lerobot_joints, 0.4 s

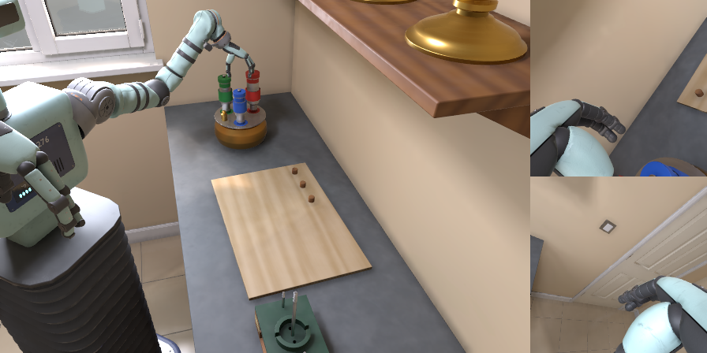R joints 124 67 -70 69 135 -121 72, 496 -261 632, 0 0 -100, 100 0 0, 81, tips 13 -10 103, 18 89 104, 3 90 105. L joints -8 63 73 82 100 -128 27, 199 740 318, 0 0 -100, -89 -46 0, 57, tips 13 -4 104, 20 -74 106, 5 -74 105. Torso joints 353. Base. Camera 841 -446 920, -33 71 -62, 91 42 0
{"right_j1.pos": 123.8, "right_j2.pos": 66.9, "right_j3.pos": -70.4, "right_j4.pos": 69.2, "right_j5.pos": 134.9, "right_j6.pos": -121.0, "right_j7.pos": 72.5, "right_grip.pos": 100, "right_thumb_x.pos": 12.6, "right_thumb_y.pos": -10.3, "right_thumb_z.pos": 103.3, "right_index_x.pos": 17.8, "right_index_y.pos": 89.0, "right_index_z.pos": 104.3, "right_middle_x.pos": 3.4, "right_middle_y.pos": 89.6, "right_middle_z.pos": 105.3, "left_j1.pos": -7.6, "left_j2.pos": 63.2, "left_j3.pos": 72.5, "left_j4.pos": 82.3, "left_j5.pos": 99.6, "left_j6.pos": -128.0, "left_j7.pos": 27.0, "left_grip.pos": 71, "left_thumb_x.pos": 13.1, "left_thumb_y.pos": -4.2, "left_thumb_z.pos": 104.2, "left_index_x.pos": 20.4, "left_index_y.pos": -73.8, "left_index_z.pos": 105.6, "left_middle_x.pos": 5.3, "left_middle_y.pos": -74.3, "left_middle_z.pos": 105.4, "t1.pos": 352.8, "forward.pos": 0.0, "left.pos": 0.0, "turn_left.pos": 0.0}

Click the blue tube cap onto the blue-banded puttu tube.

{"right_j1.pos": 123.8, "right_j2.pos": 66.9, "right_j3.pos": -70.4, "right_j4.pos": 69.3, "right_j5.pos": 134.9, "right_j6.pos": -121.0, "right_j7.pos": 72.5, "right_grip.pos": 100, "right_thumb_x.pos": 12.6, "right_thumb_y.pos": -10.3, "right_thumb_z.pos": 103.3, "right_index_x.pos": 17.8, "right_index_y.pos": 89.0, "right_index_z.pos": 104.3, "right_middle_x.pos": 3.4, "right_middle_y.pos": 89.6, "right_middle_z.pos": 105.3, "left_j1.pos": -6.7, "left_j2.pos": 62.3, "left_j3.pos": 62.2, "left_j4.pos": 95.8, "left_j5.pos": 101.7, "left_j6.pos": -126.7, "left_j7.pos": 42.9, "left_grip.pos": 71, "left_thumb_x.pos": 13.0, "left_thumb_y.pos": -3.9, "left_thumb_z.pos": 104.2, "left_index_x.pos": 20.3, "left_index_y.pos": -73.6, "left_index_z.pos": 105.6, "left_middle_x.pos": 5.1, "left_middle_y.pos": -73.6, "left_middle_z.pos": 105.5, "t1.pos": 352.9, "forward.pos": 0.0, "left.pos": -0.1, "turn_left.pos": 0.0}
